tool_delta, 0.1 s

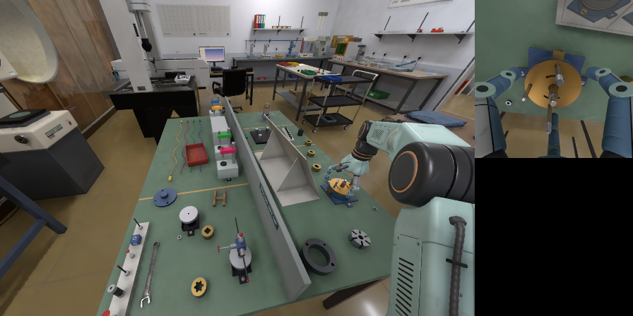R 457 509 470, -1 100 0, 16 0 99, 111, tips 0 -64 146, 55 32 147, -55 32 147. Base. Camera 571, 0 62 79, 100 0 0

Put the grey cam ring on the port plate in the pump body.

R501498465499499499501t500500500i501500500m500500500
